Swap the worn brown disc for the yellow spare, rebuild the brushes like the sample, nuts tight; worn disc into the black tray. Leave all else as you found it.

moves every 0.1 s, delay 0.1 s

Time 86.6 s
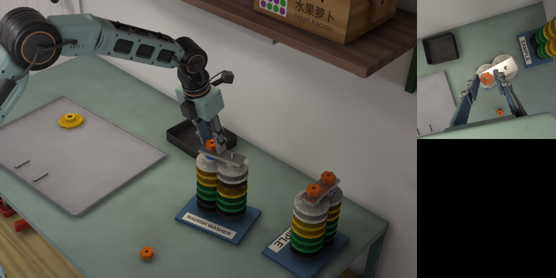C536 R500714547520596519566501425041e418615489

R499500500504545503500
R499500500504544502500
R499500500505544502500
R500500501506545501500
R500500500505544500500
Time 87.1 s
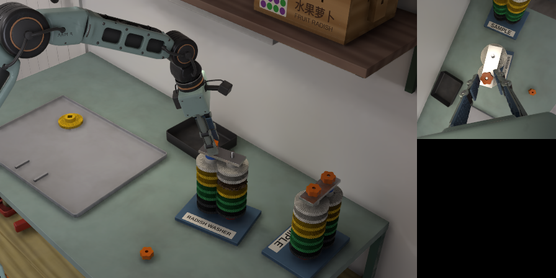C536 R500714547527596507489510401041e411616501

R499501501505544500500
R499500501505543500500
R499500500504536500500
R499500500503527499490
R499501501502515499500
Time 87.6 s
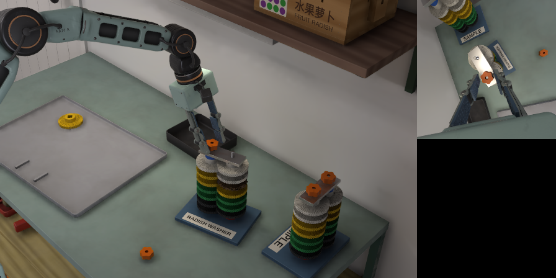C536 R500714547527596494423517439041e407623511

R500500500
hold
R501500501500498500500
R501500500499491500500
R502500500498482500500
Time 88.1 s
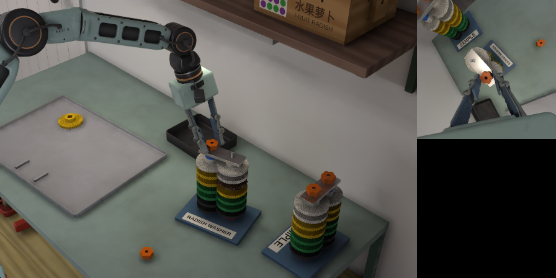C536 R499715547526596492416519449034e406624513

R502500500497472500500
R502500500496466501500
R503500500495462500500
R503500500495462500500
R503500500495462499500
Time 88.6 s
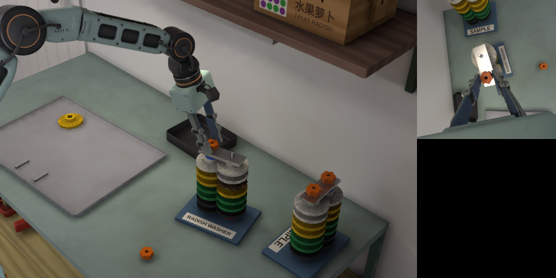C536 R499715547528596501451515414033e408619506

R503500500495462499500
R503500500495461498500
R503499500495462498500
R503499500496461498500
R503499501496461497500
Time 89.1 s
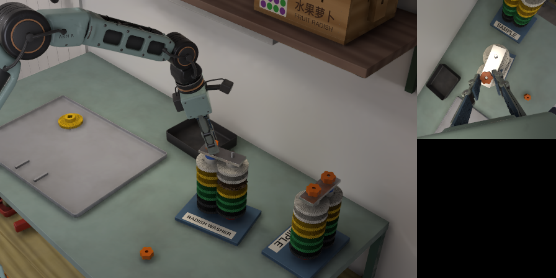C536 R500715547525596511519507402033e413615496

R502500501496461496500
R502500501497462496500
R502501500497461496500
R502501500497461496500
R502501500497462495500
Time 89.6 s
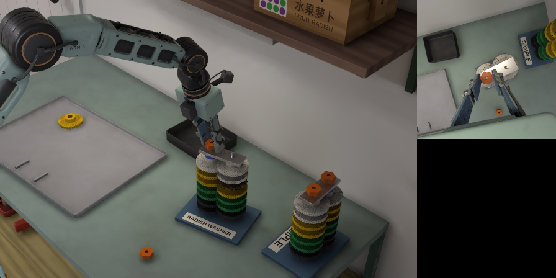C536 R500714547517596521578500438033e420615487

R502501500497462495500
R502501500498461495500
R502501500498461494500
R501501500499462494500
R501501500499462494500
